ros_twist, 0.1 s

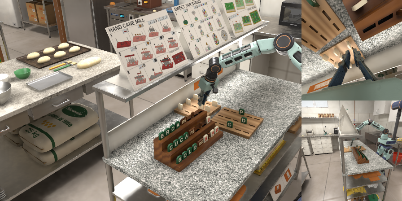R 719 8 138, 31 -10 -95, 30 95 0, 14. Base. Camera -133 1433 1046, 58 -66 -48, -76 -64 -4

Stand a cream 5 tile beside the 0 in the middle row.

twist: {linear: {x: 0.056, y: -0.051, z: -0.091}, angular: {x: -0.02, y: 0.06, z: 0.77}}
gripper: {position: 0.014}
cmd_vel: {linear: {x: 0.000, y: 0.000}, angular: {z: 0.00}}
